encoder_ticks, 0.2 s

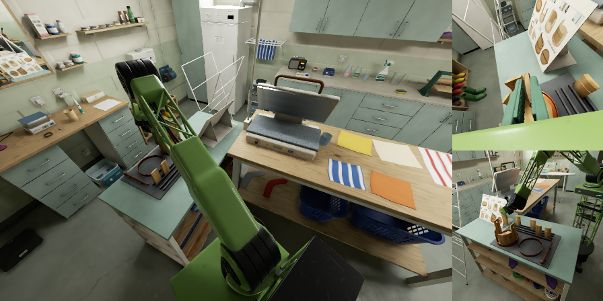R joints 2 59 82 104 -55 -49, 1043 -229 258, 18 -80 -57, -98 -22 0, 12. Torso joints 887. Base. Camera 2 141 952, 54 -47 -69, -66 -75 0
2073,2718,2981,3234,1424,1495,12,887,0,0,2048

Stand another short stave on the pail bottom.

2058,2758,2851,3316,1360,1414,7,887,0,0,2048
